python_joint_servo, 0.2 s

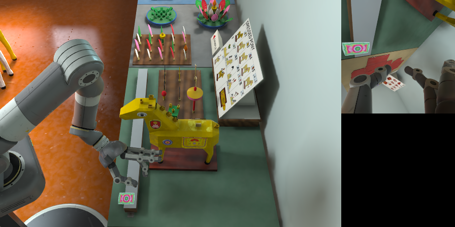R joints 8 51 22 141 -138 87 112, 456 -119 160, 40 -71 -58, 82 -1 58, 34, tips 0 -30 176, 30 119 162, 0 27 178, -30 119 162. Torso joints 824. Base. Camera 279 -698 1266, 31 55 -78, 87 -50 -1
arm.servo_j([0.142, 0.886, 0.377, 2.454, -2.415, 1.524, 1.951])
arm.gripper.move(0.034)
arm.move_thumb(0.000, -0.030, 0.176)
arm.move_index(0.030, 0.119, 0.162)
arm.move_middle(0.000, 0.027, 0.178)
arm.move_ring(-0.030, 0.119, 0.162)
torso.move(0.824)
base.move(0.000, 0.000, 0.000)

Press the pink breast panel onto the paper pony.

arm.servo_j([0.075, 1.032, 0.389, 2.468, -2.462, 1.679, 2.187])
arm.move_index(0.030, 0.124, 0.156)
arm.move_middle(0.000, 0.028, 0.178)
arm.move_ring(-0.030, 0.124, 0.156)
